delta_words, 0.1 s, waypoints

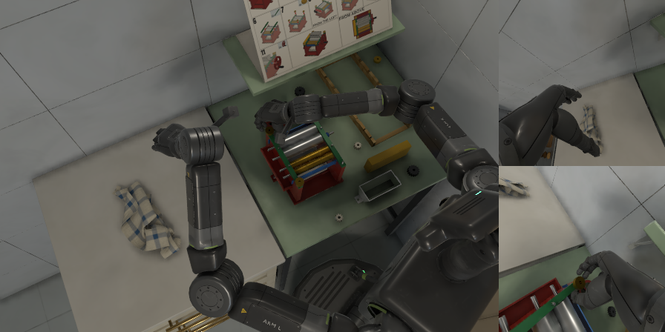R 23 1183 659, 0 100 1, -83 -1 56, 34, tips 16 22 125, 24 71 126, 6 71 125, -10 40 66, -22 39 59. L -183 942 467, 0 100 0, 75 0 -67, 96, tips 15 12 123, 21 -106 124, 4 -106 125, -13 -107 122, -28 -104 102. Base. Camera 1329, -3 91 42, 100 3 0

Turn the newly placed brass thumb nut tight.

R left 2 up 1 near 1 tipaway 0 close 1t500500500i500500500m500500500r500500499l500500500 L right 0t500500500 B500500500
